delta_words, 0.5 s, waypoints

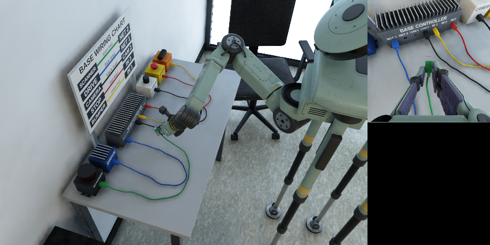R -97 1024 877, -46 79 41, 65 -1 76, 16. Base. Camera 1093, 0 74 67, 100 0 0

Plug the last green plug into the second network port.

R left 64 down 4 near 4 tipnear 2 ccw 23 tipright 3 close 16 B500500500
